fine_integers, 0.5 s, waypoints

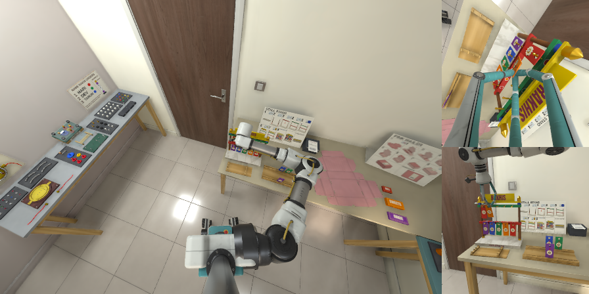R 660 -184 277, 36 -10 -93, 89 -25 37, 0, tips 0 -8 200, 5 3 200, -5 3 199. Base. Camera 48 -10 1197, 53 -1 -85, -3 -100 0
65986,-18415,27687,22528,17027,3299,45,0,-848,19958,503,265,19972,-499,276,19939,0,0,0

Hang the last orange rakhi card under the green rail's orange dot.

67781,-19047,27555,22319,16701,3737,0,0,120,19589,-206,-601,19579,258,-491,19550,-8,3,-1
